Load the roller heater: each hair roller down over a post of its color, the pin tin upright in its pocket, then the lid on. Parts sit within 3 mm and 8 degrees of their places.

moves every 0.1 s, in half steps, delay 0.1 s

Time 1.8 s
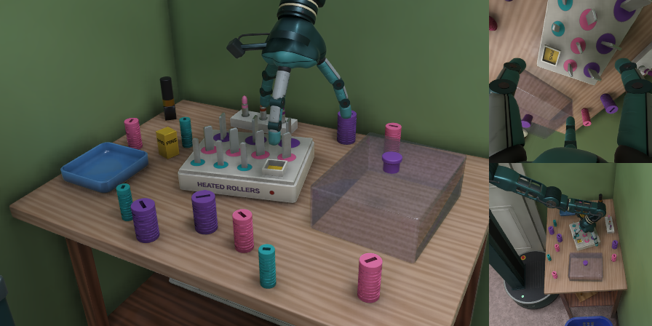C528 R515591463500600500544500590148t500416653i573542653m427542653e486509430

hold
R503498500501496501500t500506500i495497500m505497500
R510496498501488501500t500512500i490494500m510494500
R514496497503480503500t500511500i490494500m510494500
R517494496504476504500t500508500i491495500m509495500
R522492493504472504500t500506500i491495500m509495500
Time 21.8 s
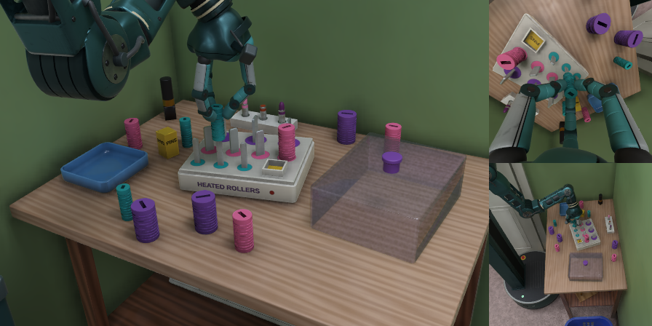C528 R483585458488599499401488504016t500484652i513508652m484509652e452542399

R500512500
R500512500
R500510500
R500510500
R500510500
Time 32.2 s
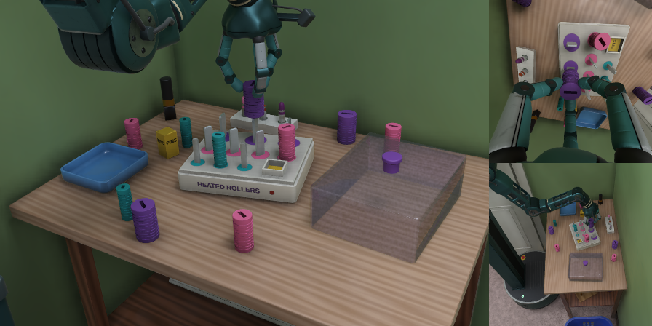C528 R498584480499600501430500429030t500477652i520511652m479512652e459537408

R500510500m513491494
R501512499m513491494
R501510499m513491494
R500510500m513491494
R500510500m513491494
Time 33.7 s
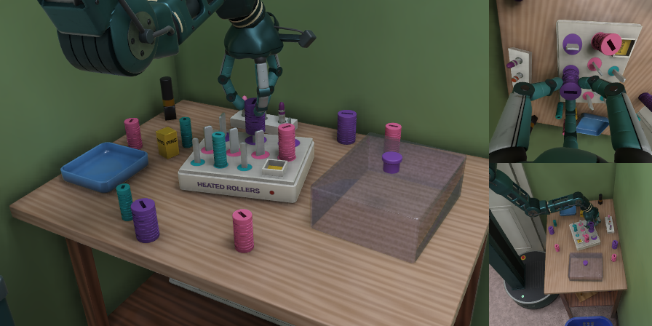C528 R499593480498600502430500428030t500477652i520512652m479512652e459538407

R500510500t500507498i491495497m508493496
R500510500m508493496
R500510500t500507497m508493496
R500510500i491495496m509493496
R500510500m509493496
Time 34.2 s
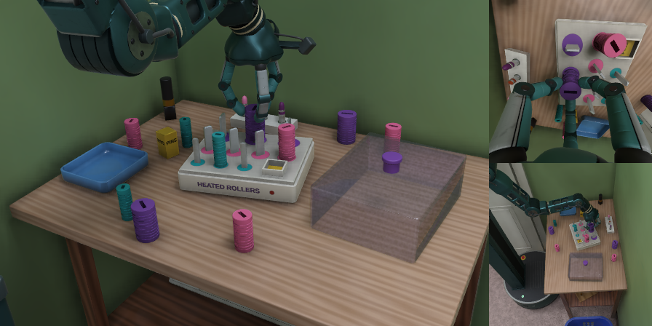C528 R499596480498600502430500428031t500477652i520512653m479512652e459538407

R500508500m509493496
Rm509493496
Rm509493496
Rm509493496
Rm509493496
Rt500504499i496497498m504496498
R500498500t500499500i499500500m501500500
Ri501500500m499500500
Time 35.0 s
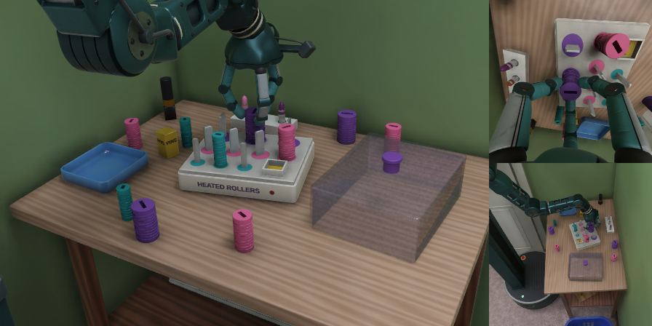C528 R499597480498600502430500428032t500476652i520512653m478512652e459538407

R500498500t500499500i501501500m499501500
R500494500t500498500i502501500m498501500
R500492500t500497500i502501500m498501500
R499486499i502501500m498501500
R499478499t500498500i503502500
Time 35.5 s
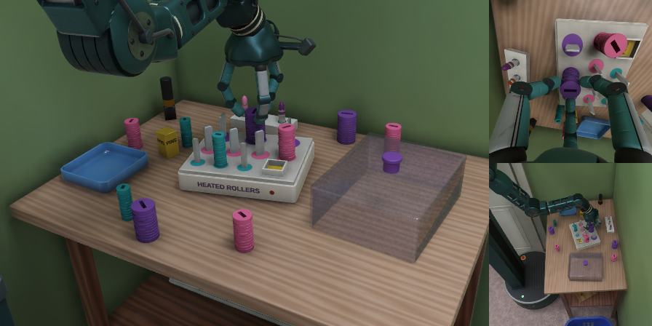C528 R499595480498600502430500428038t500473653i523513653m476514652e459538407

R485474489497496500500
R465474473497490500500t500499500
R444480457497482500500
R428488445496478499500
R422494440494476500500
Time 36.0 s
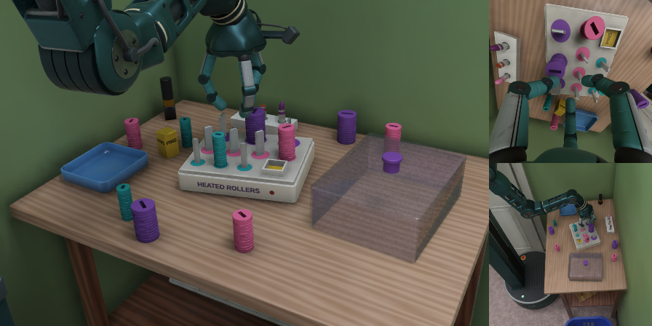C528 R490589473499600500438499422042t500471653i526515653m475515652e455541400

R421498438494476500500
R421500438496476502500
R421502438496476502500
R419502437496476502500
R421502438494476503500
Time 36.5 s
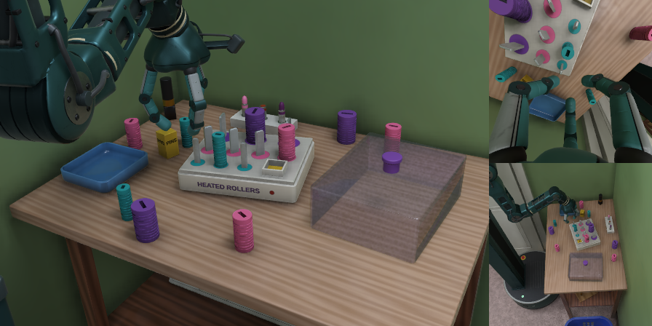C528 R468589455500600496457496410042t500471653i526515653m475515652e446546381

R422508440493476502500
R424520441493478502500
R435534449496482502500
R454546464497486503500
R474546479497492503500
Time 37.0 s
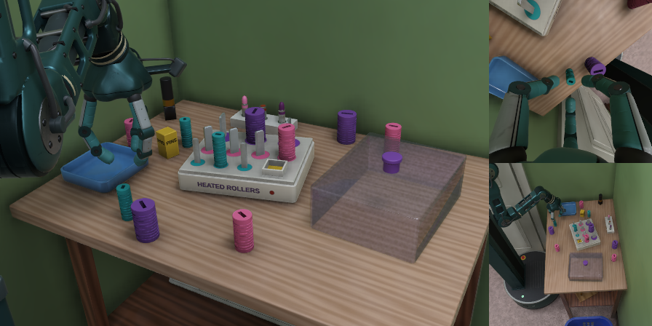C528 R448594439501600491476492403042t500471653i526515653m475515652e443546363

R488536492500496503500
R496522499
R500508500500500500500
hold
hold
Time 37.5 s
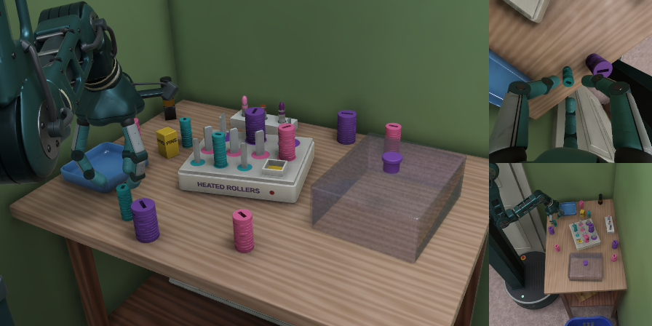C528 R446601437500600491479491403042t500471653i526515653m475515652e444545360

R500510503t500503500i497498500m502499500
R502522504501500501500t500505500i495497500m504498500
R503528503t500505500m504498500
R501526501t500503499i496498498m504498499
R499520501t500506498i492495496m508495497
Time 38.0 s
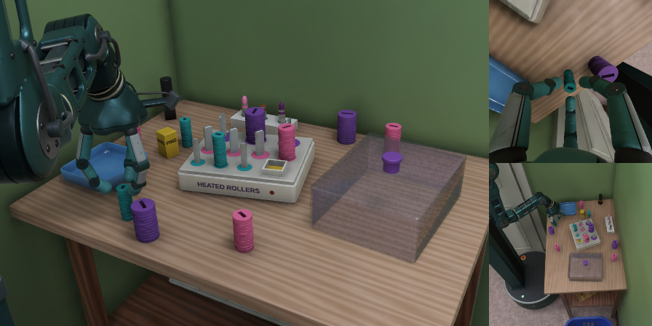C528 R446606438499600491479491403033t500476652i521512653m478513652e444545360

R499512499t500501500i499500500m501500500
R500506500t500499501
hold
R500500500i502501501
hold
Rt500503500i498499500m502499500
Rt500505500i496497500m503498500
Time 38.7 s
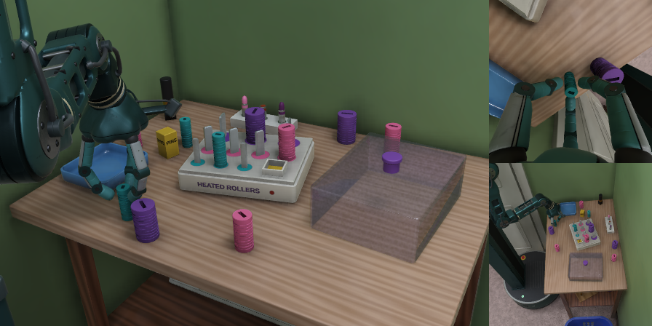C528 R446608438499600491479491403030t500477652i520512653m480512652e444545360

Rt500505500m504498500
Rt500505500i495497500m504498500
Rt500505500i495497500m504498500
Rt500501500i498499500m504498500
Rt500503498i495497497m504497498
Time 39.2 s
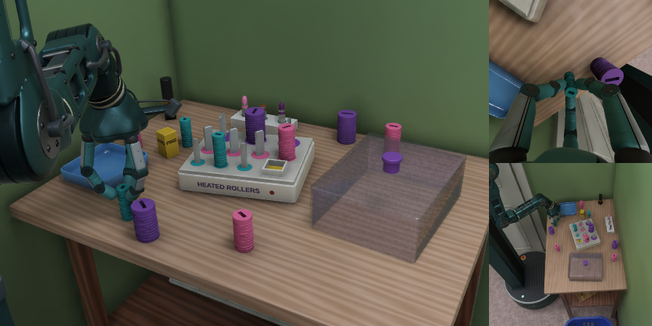C528 R446608438499600491479491403019t500483653i515509653m484509653e444545360

Rt500508496i490494494m509495495
Rt500511494i486492491m513492492
Ri487492493
Rt500510495
hold
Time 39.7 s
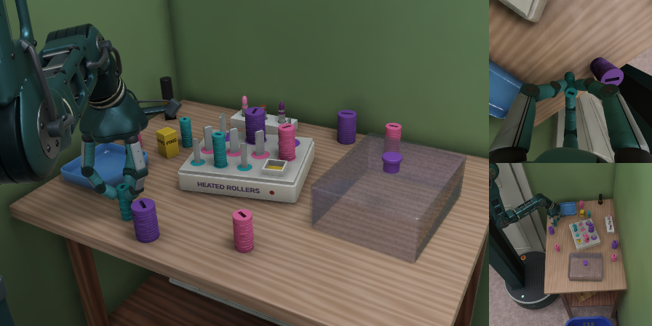C528 R446608438499600491479491403016t500484652i514508652m485509652e444545360

hold
R500486500
R500468500
R500444500
R500422500500502500500
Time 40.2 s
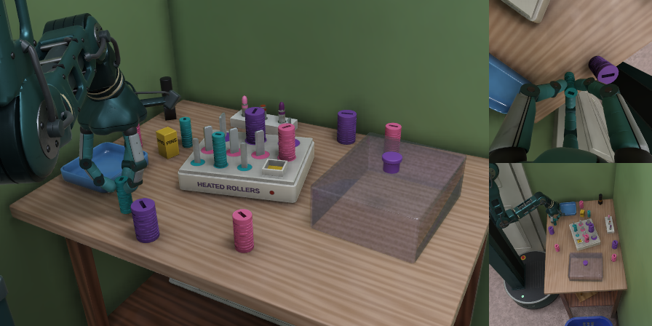C528 R446603438499600491479491403016t500484652i514508652m485509652e444545360

R506408503500506500500
R513406504500512500500
R529424510501530499500
R545448516500546497500
R553472519500554497500
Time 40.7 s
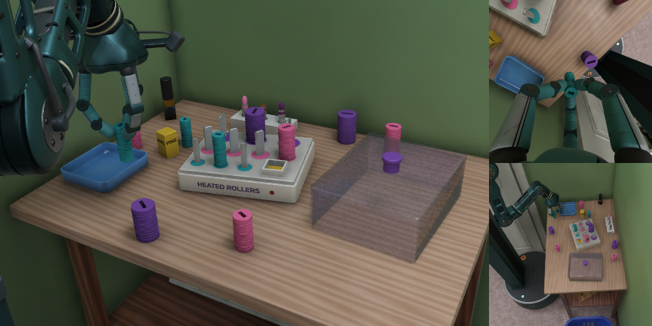C528 R450581440499600493463493407016t500484652i514508652m485509652e444546364

R555488520501558499500
R555498520501558499500
R555500517501558499500
R555500517500558497500
R556500519500558497500
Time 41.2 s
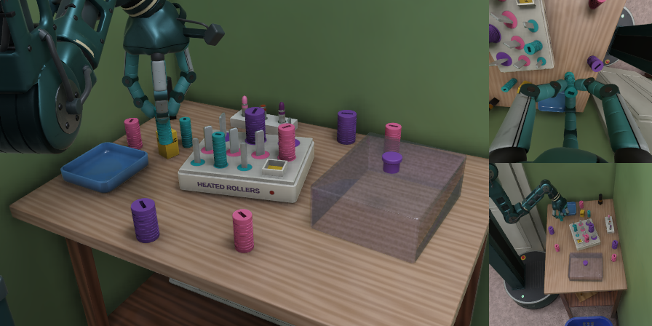C528 R465578445496600496420494441016t500484652i514508652m485509652e444546376

R556500519501558499500
R555500520501556499500
R555500520500556500500
R556500519500558500500
R555502517500558500500
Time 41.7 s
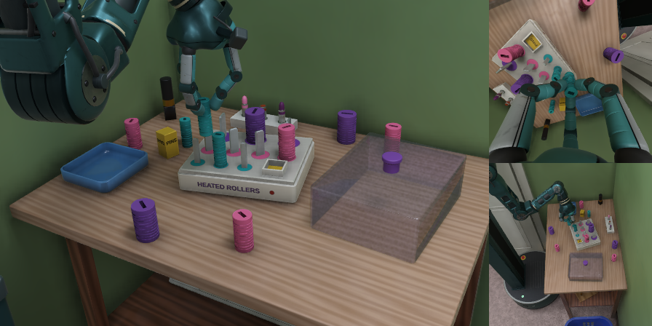C528 R481578451494600499400494492016t500484652i514508652m485509652e448544390

R552506517500554500500
R545514516499546501500
R535520513499536501500
R522522506500522500500
R507520501500510500500
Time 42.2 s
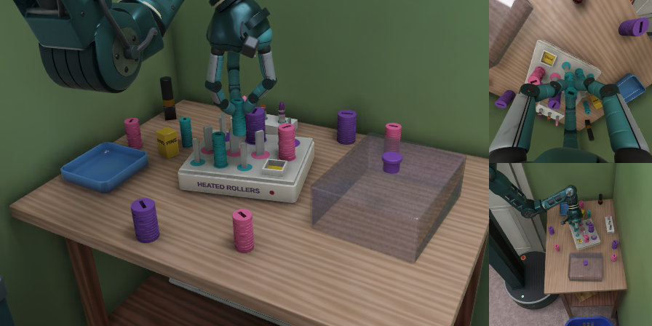C528 R493582455493600501407493535016t500484652i514508652m485509652e455541401

R500510500
R500502500
hold
hold
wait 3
R500502500503500500500
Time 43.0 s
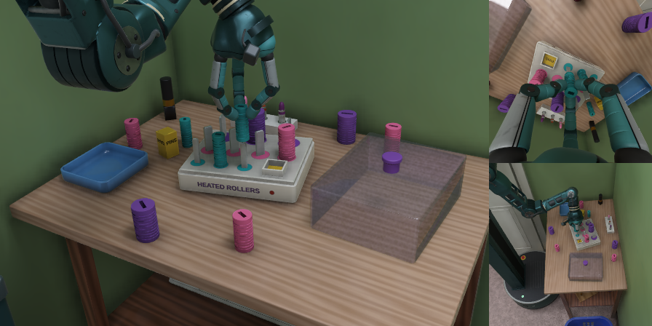C528 R493584455493600501407493537016t500484652i514508652m485509652e456540402

R500504500503498500500
R500506500503498500500
R500508500
R500510500
R500512500
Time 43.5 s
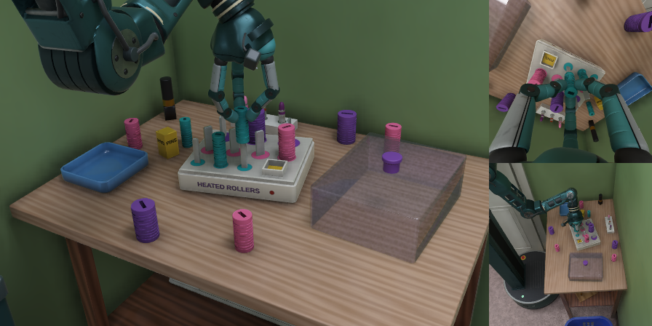C528 R493585455493600503407492536016t500484652i514508652m485509652e455541401

R500510500
R500510500
R501510499
R501510499t500509496m513492492
R500510500
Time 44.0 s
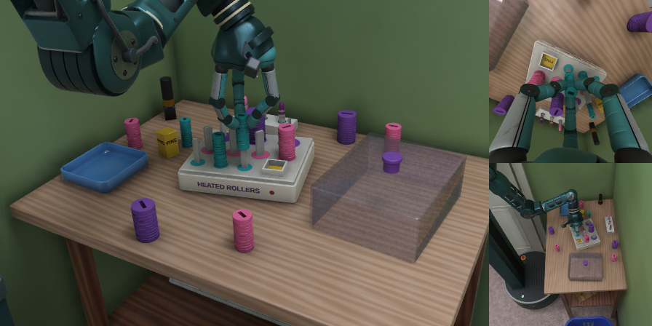C528 R493588455493600503407492536016t500484652i514508652m485509652e455541400

R500510500
R500510500
R500510500
R500510500
R500510500
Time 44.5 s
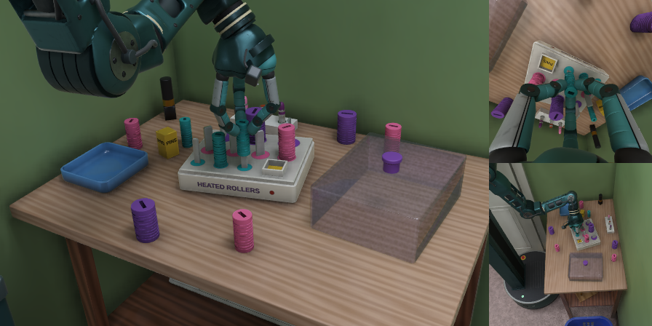C528 R494591455493600503407492536016t500484652i514508652m485509651e455541400

R500510500
R499510501
R499510501
R500510500
R500510500m512492493
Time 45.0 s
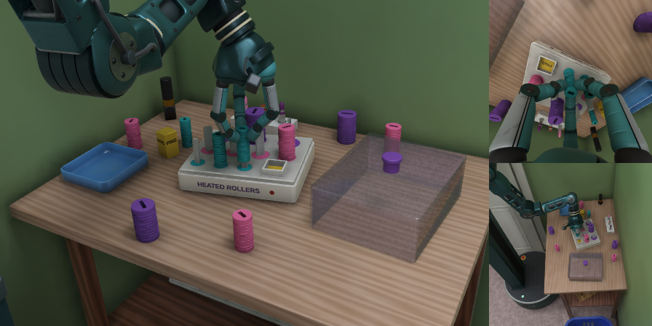C528 R493594455493600503407492536016t500484652i514508652m485509651e455541399

R500510500
R500510500
R500510500
R500508500
hold
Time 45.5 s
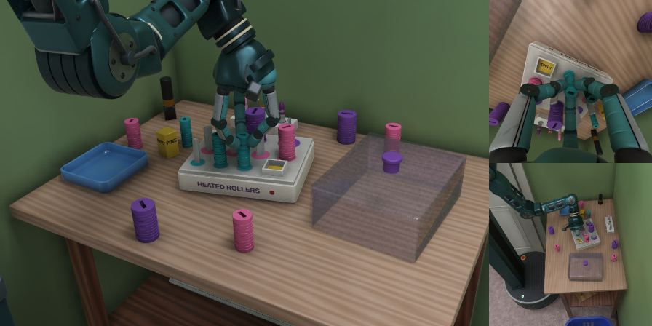C528 R493597455493600503407492536016t500484652i514508652m485509651e455541399

hold
Rm512492493
Rm512491493
Rt500505498i494496497m506496497
R500498500t500501500i499500500m501500500
Rt500499500i501500500m499500500
R500496500t500498500i501501500m499501500
R500494500t500498499i502501499m499501499
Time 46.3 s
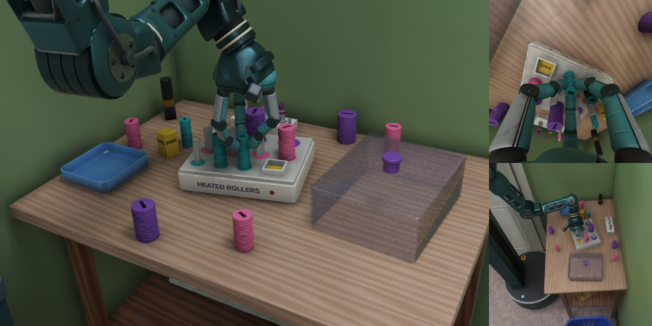C528 R493597455493600503407492536020t500483652i515509653m483510652e455541399

R500492500t500497499i502501499m498501499
R500486500t500491500i508504500m493504500
R499476499t500489501i510506501m491505501
R484472488499494501500
R462472471500488503500t500496500
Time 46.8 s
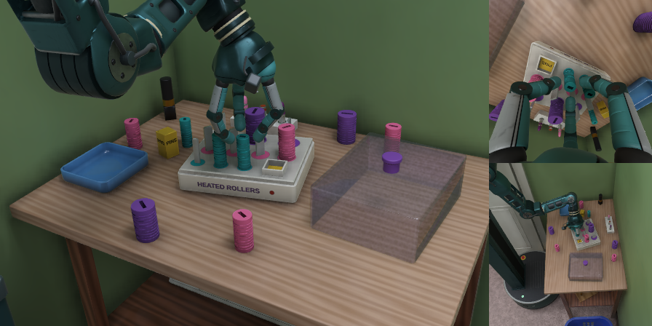C528 R493593455493600503407492536039t500472652i524514653m476514652e455541399

R441478452500482506500
R425488440499478507500
R419496434499476507500
R419500434499474507500
R421506436499474507500
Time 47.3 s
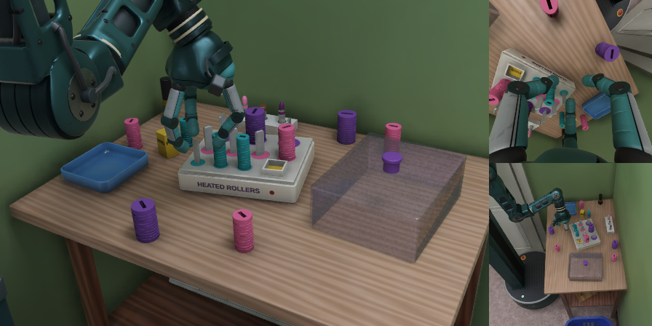C528 R475589440488599501402488517044t500470652i527515653m474515652e447545383

R422516437499476507500
R432530446500480506500
R450544460500486506500
R469546474500490506500
R488536489
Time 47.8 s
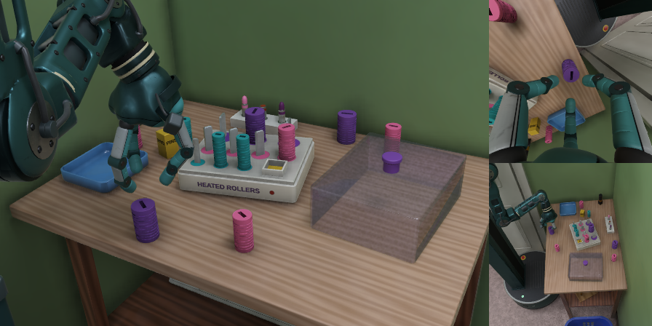C528 R457596425483599498401483499044t500470652i527515653m474515652e442545362

R497522497
hold
hold
R500500500
hold
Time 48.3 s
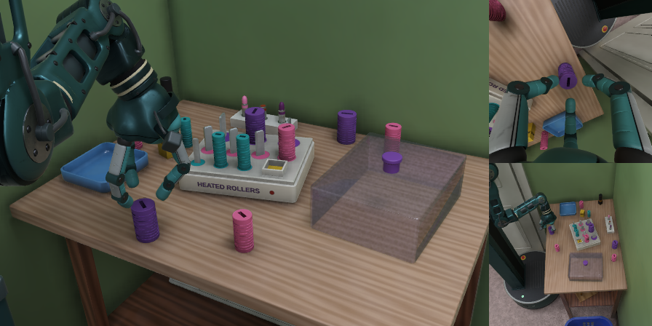C528 R456600424482598498402482497044t500470652i527515653m474515652e442545359

R500508503
R500520503499502499500
R500528503
R499532501
R500528500
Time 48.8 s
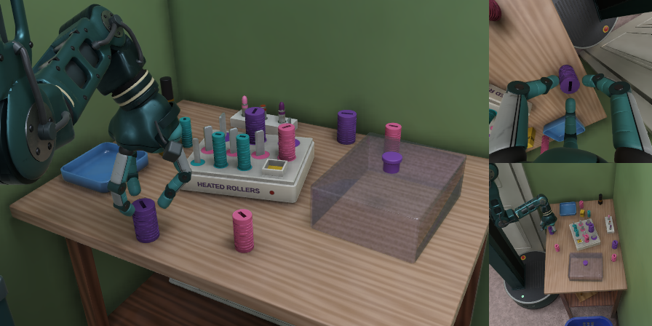C528 R456605425483598498402483498044t500470652i527515653m474515652e442545360

R500518500
R500510500
hold
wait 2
Rt500504500i495497499m504498500
hold
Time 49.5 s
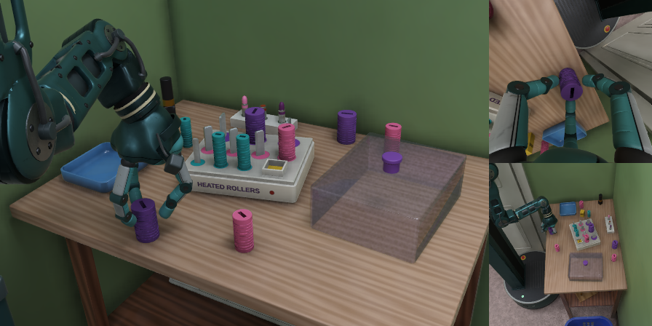C528 R456609425483598498402483498044t500470652i527515653m474515652e442545360

Rt500504500i495497500m504498500
Rt500504500i496498500m504498500
Rt500504500i496498500m504498500
Rt500501500i499499500m501499500
Rt500504498i494496497m506497497
Rt500508496i488493494m511494494
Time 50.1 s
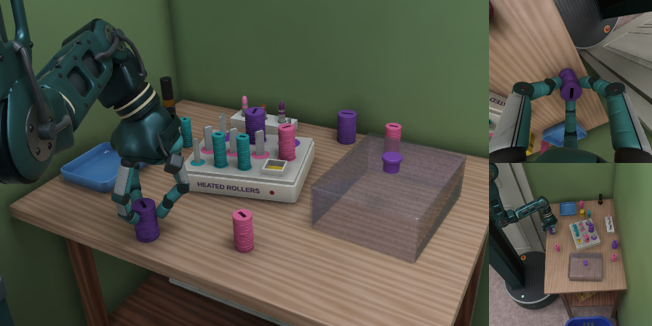C528 R456609425483598498402483498033t500475653i521512653m478513653e442545360

Rt500511495i486492493m514492493
Rt500510496
hold
hold
R500484500
R500466500
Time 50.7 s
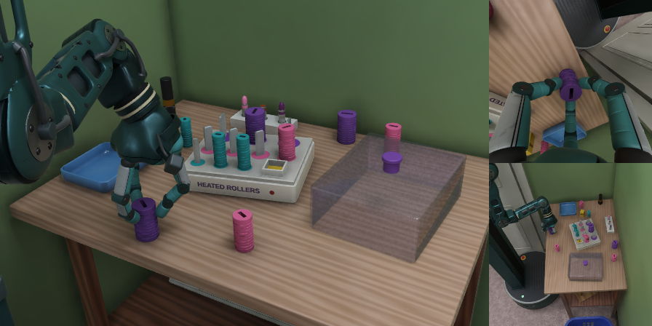C528 R456609425483598498402483498030t500476652i520512652m480512652e442545360

R500438500501500499500
R501412501
R509402508503502500500
R522408517503506500500
R546430536500514500500
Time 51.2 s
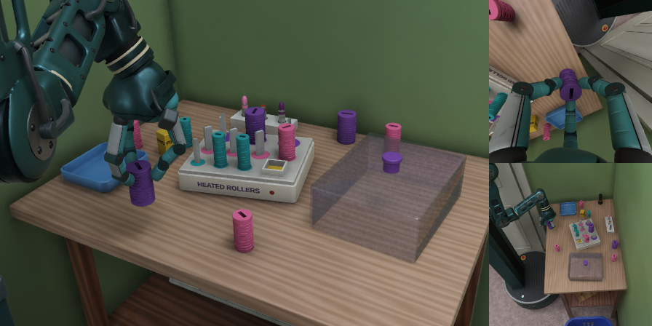C528 R457590426484599500401484499030t500476652i520512652m480512652e442545362

R565456557499520499500
R577476567500522497500
R579490567500526497500
R578498566499528499500
R577500565500528497500
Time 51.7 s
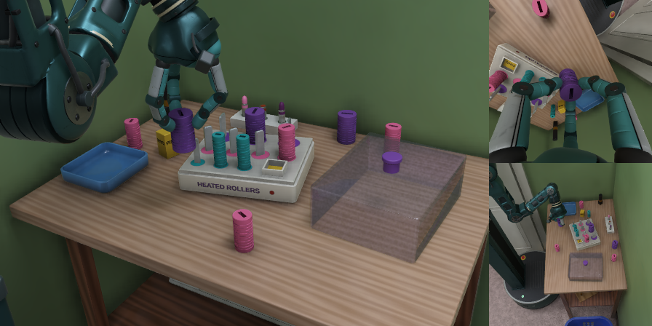C528 R474579440485599503403485517030t500476652i520512652m480512652e447545384

R575500563500530497500
R574500565500530500500
R572500563500530500500
R572500563500530497500
R571502562500530497500
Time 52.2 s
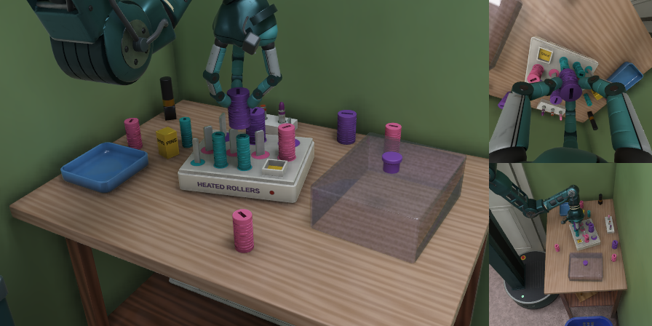C528 R494579458486599506411485544030t500476652i520512652m480512652e459538406

R568506559499530499500
R559514551500526500500
R547520540500520500500
R529522524500512500500
R512520511500506500500
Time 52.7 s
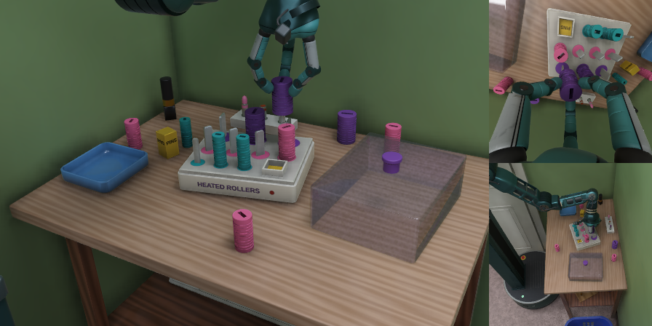C528 R512582474488599508425486565030t500476652i520512652m480512652e472524423

R501512501
hold
R500500500
hold
hold
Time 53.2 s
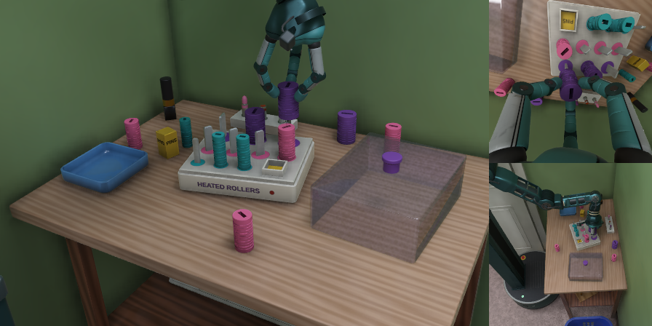C528 R513585475488599508427486567030t500476652i520512652m480512652e474521425

hold
hold
hold
R499502501
R500506503500502500500
R500508503
